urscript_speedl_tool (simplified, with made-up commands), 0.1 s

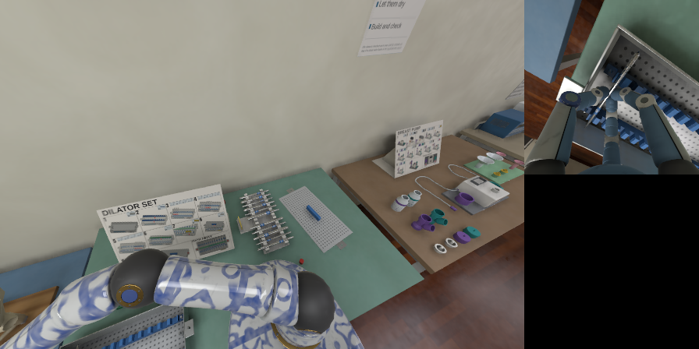R -526 735 -43, -13 99 -5, 91 14 38, 1, tips 0 -13 146, 5 4 146, -6 4 145. Base. Camera 768, 0 70 72, 100 0 0

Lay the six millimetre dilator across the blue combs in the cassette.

speedl(in_tool([0.000, 0.000, 0.000, 0.00, 0.00, 0.00]), a=5)
rq_move(255)
set_thumb([0.000, -0.070, 0.030])
set_index([0.100, 0.050, 0.050])
set_middle([-0.090, 0.050, 0.050])
set_base([0.000, 0.000, 0.00])
